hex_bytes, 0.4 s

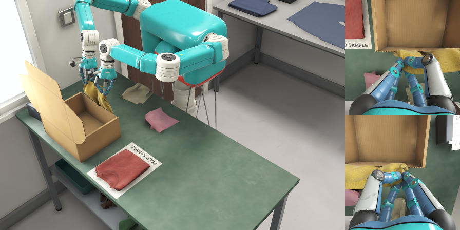R -429 1045 1495, -19 96 -20, -6 19 98, 1, tips 0 -12 120, 6 0 127, 0 2 126, -6 0 123. L -333 1043 1405, -19 96 -20, -98 -20 -1, 4, tips 0 13 119, 4 0 127, 0 -4 126, -6 0 124. Base. Camera 1257, -2 64 76, 100 3 0

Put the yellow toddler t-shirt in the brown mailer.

86275591686F87B818FFF8008008008008008008008008008008008008B986691678687481AFFF800800800800800800800800800800800800800800800
